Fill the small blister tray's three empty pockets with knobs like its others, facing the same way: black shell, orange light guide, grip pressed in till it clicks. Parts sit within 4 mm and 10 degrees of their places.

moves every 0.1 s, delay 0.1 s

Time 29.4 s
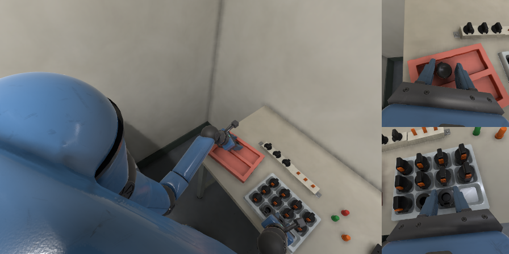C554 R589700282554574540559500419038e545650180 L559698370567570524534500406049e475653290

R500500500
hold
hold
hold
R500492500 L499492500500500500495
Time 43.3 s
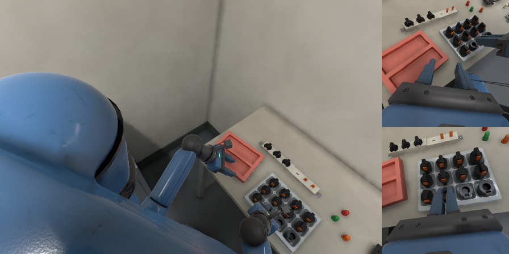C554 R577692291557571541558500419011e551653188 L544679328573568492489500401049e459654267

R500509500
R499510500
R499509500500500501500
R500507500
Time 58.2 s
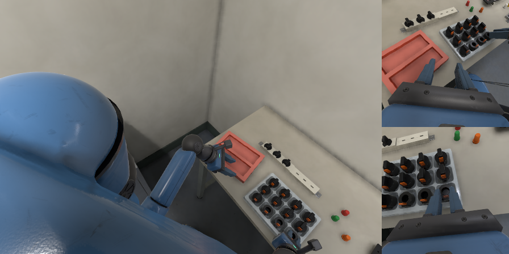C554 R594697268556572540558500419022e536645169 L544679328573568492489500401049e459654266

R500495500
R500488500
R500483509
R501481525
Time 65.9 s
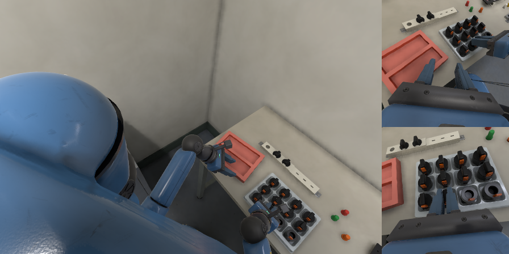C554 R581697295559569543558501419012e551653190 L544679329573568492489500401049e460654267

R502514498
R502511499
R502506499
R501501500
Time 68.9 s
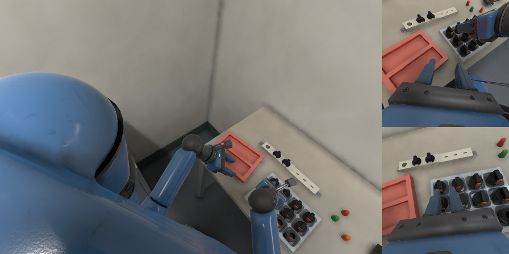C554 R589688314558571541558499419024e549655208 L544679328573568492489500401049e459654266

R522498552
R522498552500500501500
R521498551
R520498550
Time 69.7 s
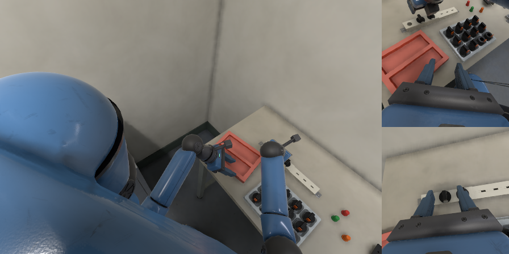C554 R607689355557571540558499419056e557643251 L544679328573568492489500401049e459654266

R500511503
R500507500
hold
hold
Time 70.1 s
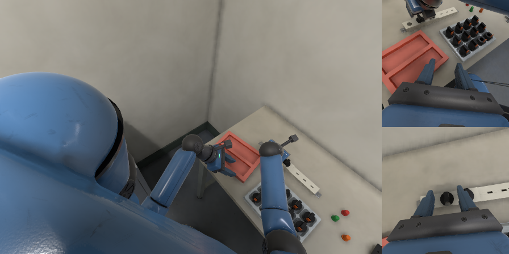C554 R607693357557571541558500419056e558641255 L544679328573568492489500401049e459654266

R499501500500500500464
R499505500
R499509500
R500509500
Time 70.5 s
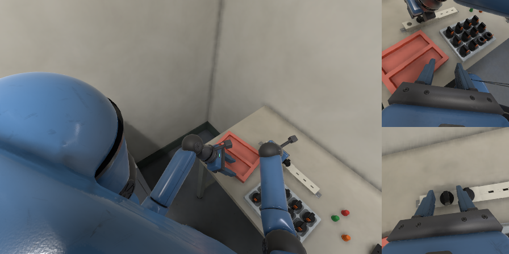C554 R607695357557571541558500419046e558641255 L544679328573568492489500401049e459654266

R500506500500500500462
R500503500
hold
hold
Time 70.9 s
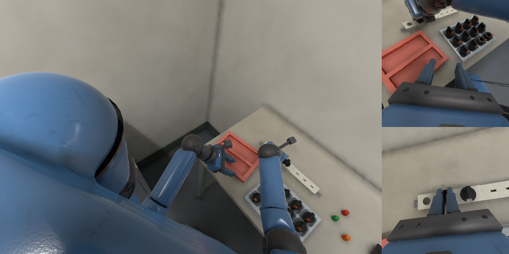C554 R607697357557571541558500419012e559641256 L544679328573568492489500401049e459654267

R500500500
R500495500
R500487499
R499476495
R497471488
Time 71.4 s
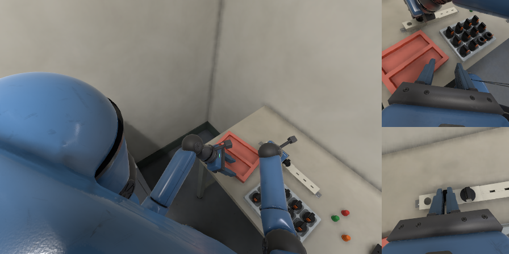C554 R607694356557571541558500419012e558641255 L544679328573568492489500401049e459654266

R492480470
R489492453
R487499444
R487500443
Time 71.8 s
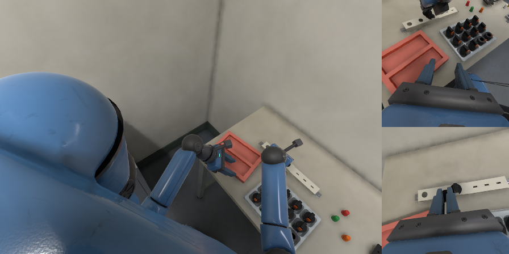C554 R604686344557571541558500419012e556648242 L544679328573568492489500401049e459654266

R487500444
R487501444
R486501444500500500500
R486501444
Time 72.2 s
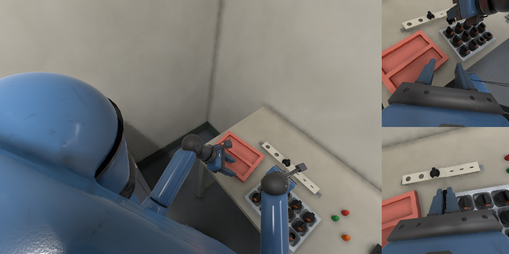C554 R598686320557571541558500419012e551654218 L544679328573568492489500401049e459654267

R487501444
R487501445
R489501451
R491504459
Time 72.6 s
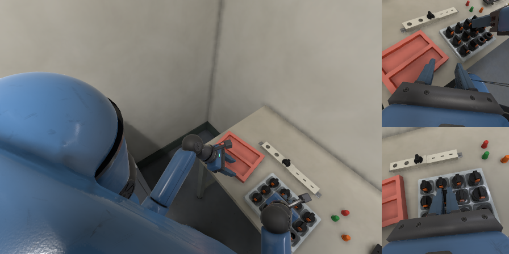C554 R592686295557571541559500419012e547653192 L544679328573568492489500401049e459654267

R493509473
R496513486
R499512495
R500507499
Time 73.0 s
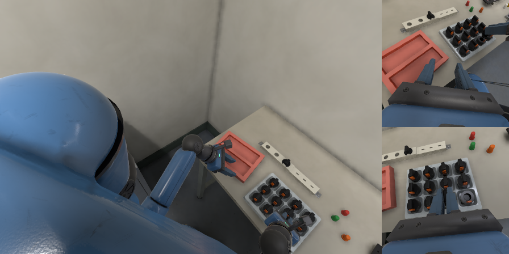C554 R589689282557571541558500419012e545650179 L544679328573568492489500401049e459654267

R500503500
hold
hold
R500502500
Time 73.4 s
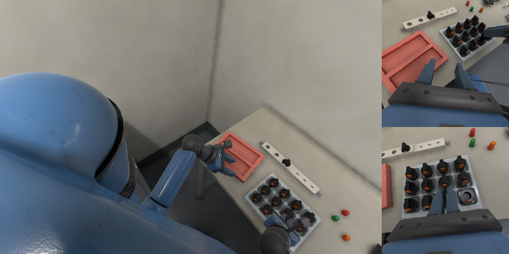C554 R589691282557571541558500419012e545650179 L544679328573568492489500401049e459654266

R500505500
R500506500
R500505500
R500506500
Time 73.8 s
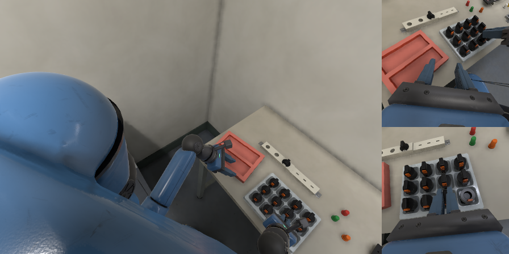C554 R589693282557571541558500419012e545650179 L544679328573568492489500401049e459654266

R500507500
R500506500
R500504500
hold
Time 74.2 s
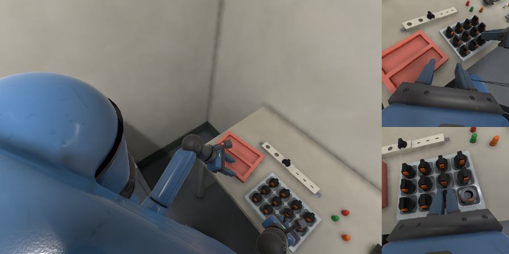C554 R589696282557571541558500419012e545650179 L544679328573568492489500401049e459654267

hold
R500506500
R500509499
R500512499
R501515499
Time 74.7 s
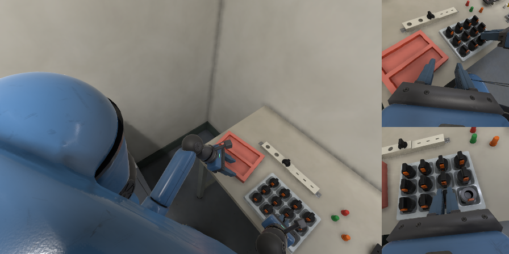C554 R589696282558570542558500419012e546650179 L544679328573568492489500401049e460654267

R501517499
R501519499
R501520498
R501519498
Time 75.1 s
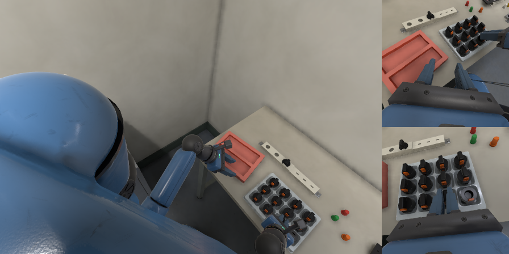C554 R590696283559569543558500419012e547650179 L544679329573568492489500401049e460654267

R501516498
R501512499
R501507499
R500503499
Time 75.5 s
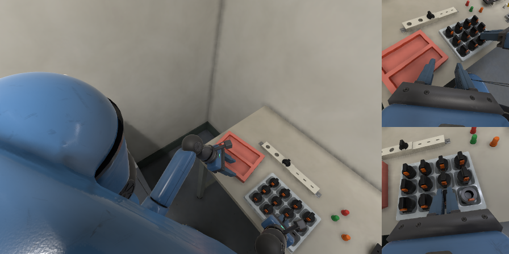C554 R589696283558569542558500419012e546650179 L544679328573568492489500401049e460654267

R500499499
R500497499
R500498500
R499501500
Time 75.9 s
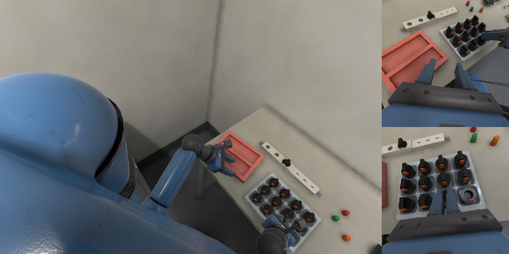C554 R589695282557571541558500419012e545650178 L544679328573568492489500401049e459654266

R499503500
R500504500
hold
hold
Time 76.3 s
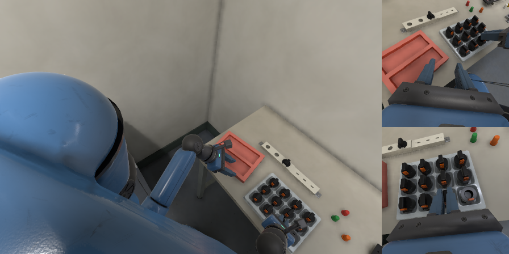C554 R589696282557571541558500419012e546650179 L544679328573568492489500401049e460654267

R500503500499501500512
hold
R501503500500500501500
hold
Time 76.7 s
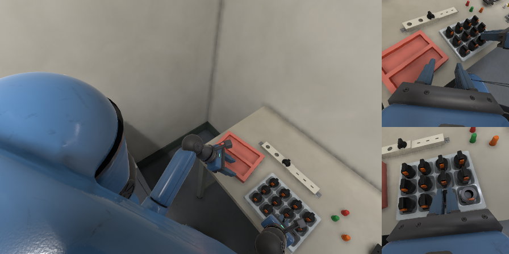C554 R589696282558571541558500418012e546650179 L544679328573568492489500401049e460654267

hold
R500500500
R499496500
R500490500
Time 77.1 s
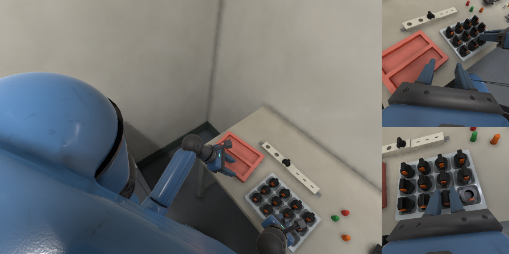C554 R589697282557571541558500419024e545650179 L544679328573568492489500401049e459654266

R503484507
R509481521
R515485535
R519492546
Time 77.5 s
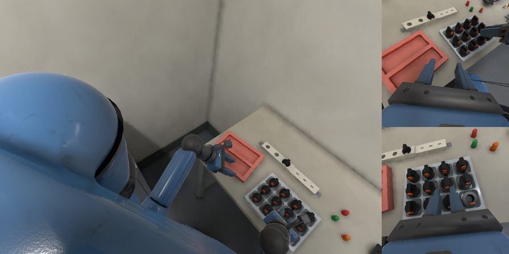C554 R591690287557571541558501419024e546651184 L544679328573568492489500401049e459654267

R521497552499500500533
R521498552
R521498552
R521497552
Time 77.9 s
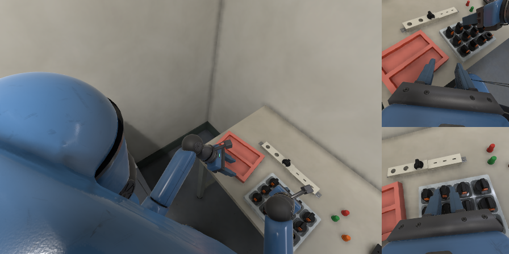C554 R600688308557572540558500418024e549655206 L544679328573568492489500401049e459654266

R521497551
R521498551
R520500548
R517502543
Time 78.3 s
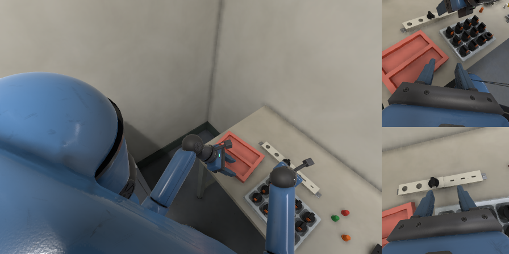C554 R609687331557572540558499418057e555652230 L544679328573568492489500401049e459654266

R512507531500499501500
R506512517
R502513506
R500509501
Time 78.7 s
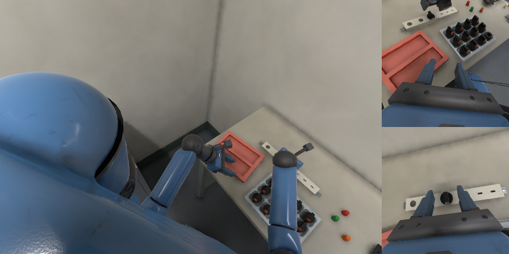C554 R615690345556572540558500419057e560646244 L544679328573568492489500401049e459654266

R500505500
hold
hold
hold
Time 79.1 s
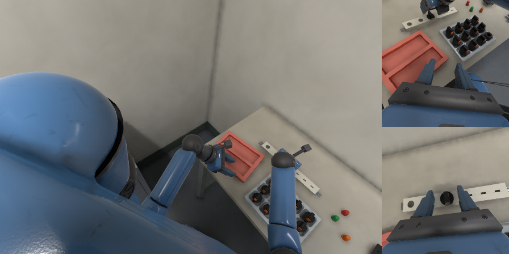C554 R615693345556572540558500419057e560646245 L544679328573568492489500401049e459654266

R499505500500500500464
R499510500
R499510500
R500507500
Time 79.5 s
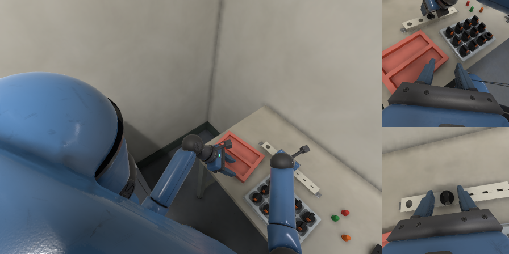C554 R615696346556572540558500419054e560646245 L544679328573568492489500401049e459654266

R500503500501500500460
R500500500501500500468
R500500499500500500500
hold
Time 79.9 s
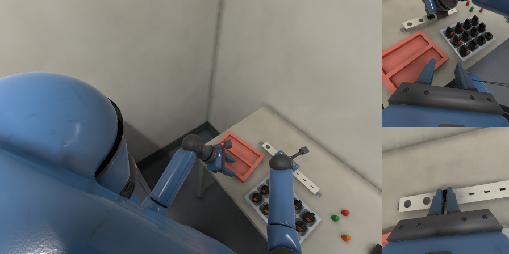C554 R615697346556572541558501419012e560646245 L544679328573568492489500401049e459654266

R500500500
R500499500
R500493500
R499486499
R498477495
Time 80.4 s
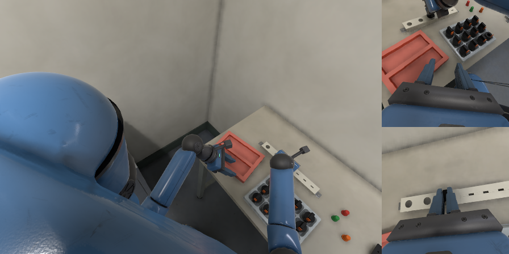C554 R615695345556572541558500419012e560646245 L544679328573568492489500401049e459654266

R497471488
R493479470
R489493452
R488499444
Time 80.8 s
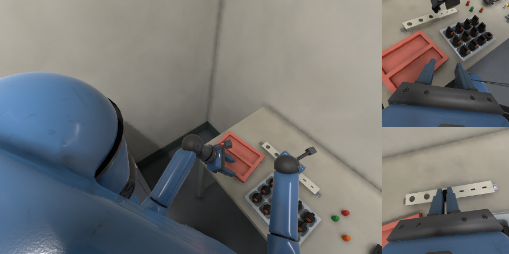C554 R613686336556572541559501419012e558649238 L544679328573568492489500401049e459654266

R488500443
R487500443
R487501444
R487501444
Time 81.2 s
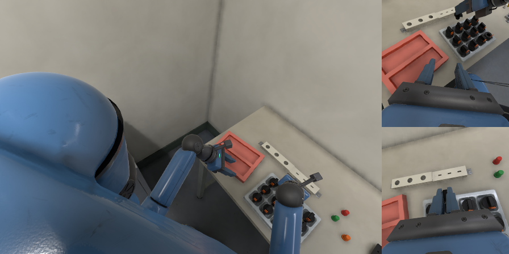C554 R607686311556572541559501419012e551655215 L544679328573568492489500401049e459654267

R487501444
R487500444
R488500445
R489502451
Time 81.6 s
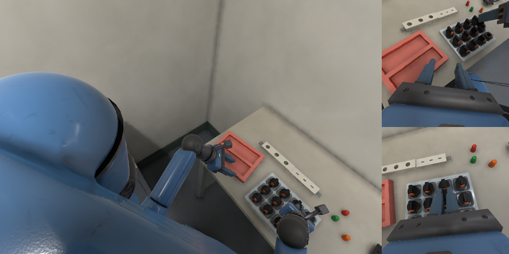C554 R601686287556572541559501419012e543653190 L544679328573568492489500401049e459654267

R491504459
R494509473
R497513486
R499511495
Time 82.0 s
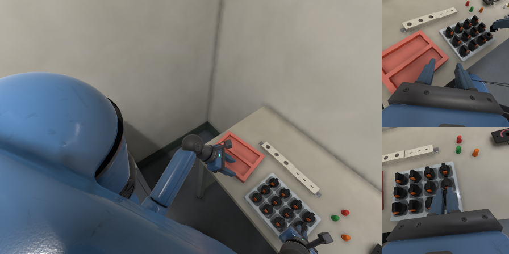C554 R597688271556572541559501419012e536647173 L544679328573568492489500401049e460654267

R500507499
R500503500
hold
hold
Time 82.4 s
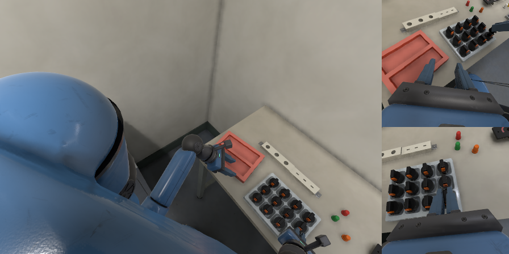C554 R597691270556572541558500419012e535646172 L544679328573568492489500401049e459654266

R500503500
R500505500
R500506500
R500505500
R500506500
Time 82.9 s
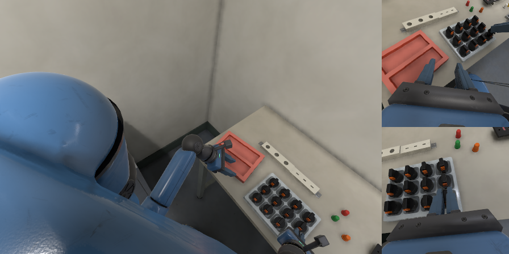C554 R597693270556572541558500419012e535646172 L544679328573568492489500401049e459654266

R500507500
R500506500
R500504500
R499503500
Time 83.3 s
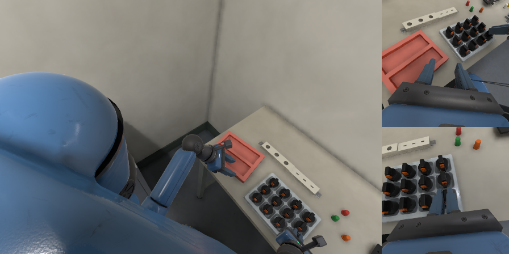C554 R597696270556572541558500419012e535646172 L544679328573568492489500401049e459654266

hold
hold
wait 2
R500505499
R500508499
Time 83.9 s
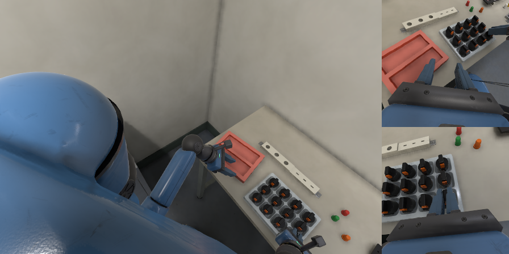C554 R597696271557571541558500419012e535646172 L544679328573568492489500401049e459654267

R500511499
R501514498
R501516499
R501518498
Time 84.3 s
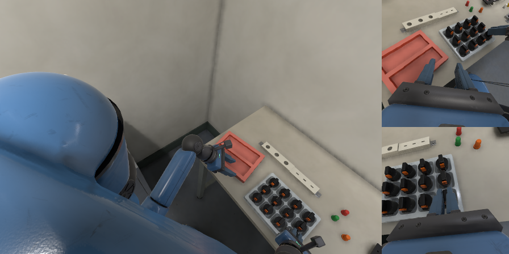C554 R598697271557570542559501419012e536646173 L544679328573568492489500401049e460654267

hold
R501518498
R501515498
R501511498
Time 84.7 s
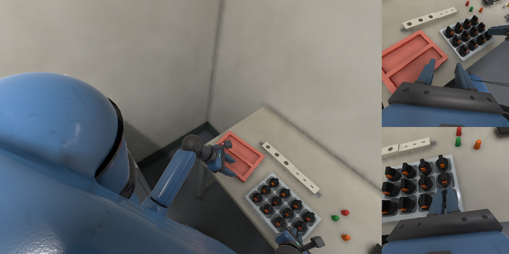C554 R598697271558570542559501419012e536646173 L544679328573568492489500401049e460654267

R501506499
R501501499
R500498499
R500496499
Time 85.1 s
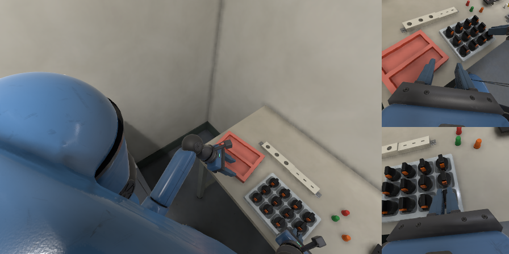C554 R597696270556572541558501419012e535646172 L544679328573568492489500401049e459654266

R500497500
R500501500
R500503500
R500503500
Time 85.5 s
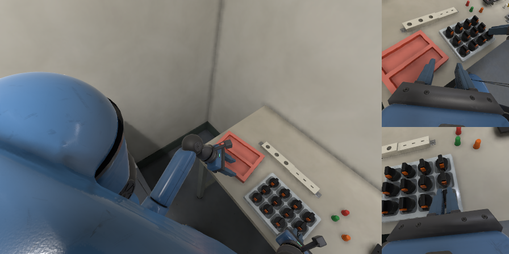C554 R597696270556572541558500419012e535646172 L544679328573568492489500401049e459654267

R500502500
hold
hold
R500502500499500500512
hold
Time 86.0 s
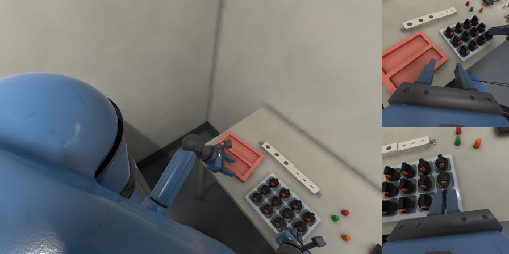C554 R597696270557572541558500419012e535646172 L544679328573568492489500401049e459654267

hold
hold
hold
hold
R500495500
